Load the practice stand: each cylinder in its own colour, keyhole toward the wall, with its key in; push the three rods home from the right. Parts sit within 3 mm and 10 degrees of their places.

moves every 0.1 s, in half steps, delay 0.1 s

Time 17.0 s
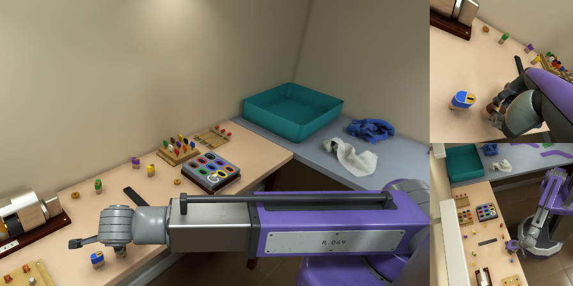C532 R452658369500600500474500597012t516534622i524561623m507560623r492530572l483530563e488606344

R513440526500508500500r500499496l501500497
R530436562500520500500r500499496l501500497
R545450597500532500500r500499496
R555470616500538500500
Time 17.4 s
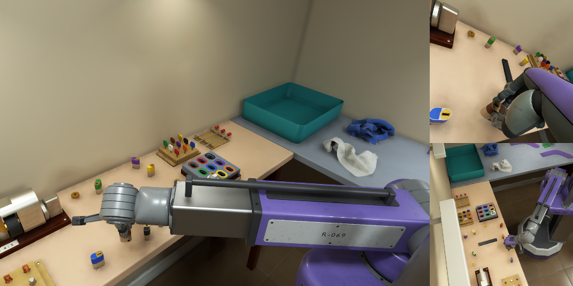C532 R457647380500600500486500599012t515534622i524561623m506560623r492528568l484530559e490597352

R559486626500540500500r500500496l500501499
R560492628502542501500
R558494627503542499500
R560494628501542498500
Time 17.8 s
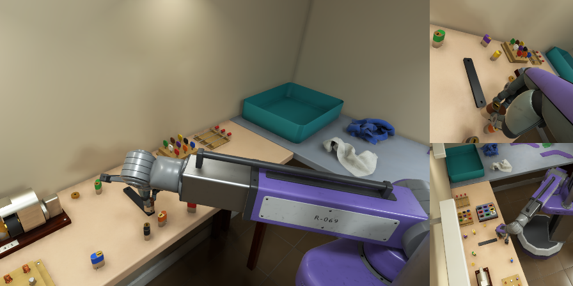C532 R469645405500600500515500599012t515534622i524561623m506560623r492528565l483531557e494595372

R560494628501542498500
R560492628501542498500r500501497
R558492627503542499500
R560492628503542499500
